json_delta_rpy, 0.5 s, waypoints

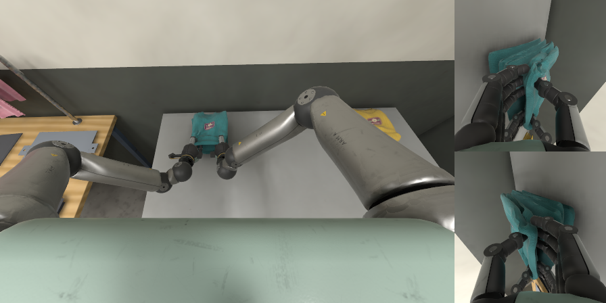R 571 34 893, 86 13 -50, -50 -2 -87, 7, tips 0 -10 144, 23 9 145, 0 14 147, -23 12 146. L 565 157 891, 87 -6 -50, 50 2 87, 10, tips 0 12 144, 23 -11 146, 0 -15 148, -23 -12 147. Base. Head 0 60. Camera 122 2 1584, 49 0 -87, 0 -100 0

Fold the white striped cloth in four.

{"right": {"position": {"x": 1.4, "y": -0.6, "z": 5.9}, "rotation": {"roll": 0.1, "pitch": 0.0, "yaw": 0.0}, "grip": 0.20, "thumb": {"thumb_x": 0.0, "thumb_y": -12.6, "thumb_z": 1.5}, "index": {"index_x": 0.0, "index_y": 11.7, "index_z": 1.6}, "middle": {"middle_x": 0.0, "middle_y": 6.9, "middle_z": -1.0}, "ring": {"ring_x": 0.0, "ring_y": 9.2, "ring_z": 0.7}}, "left": {"position": {"x": 2.8, "y": 0.4, "z": 6.3}, "rotation": {"roll": -0.1, "pitch": 0.1, "yaw": 0.5}, "grip": 0.19, "thumb": {"thumb_x": 0.0, "thumb_y": 10.8, "thumb_z": 0.8}, "index": {"index_x": 0.0, "index_y": -10.8, "index_z": 0.8}, "middle": {"middle_x": 0.0, "middle_y": -5.9, "middle_z": -0.7}, "ring": {"ring_x": 0.0, "ring_y": -8.9, "ring_z": -0.1}}, "base": {"forward": 0.0, "left": -0.2, "turn_left": 0.0}, "head": {"pan": 0.0, "tilt": -0.1}}
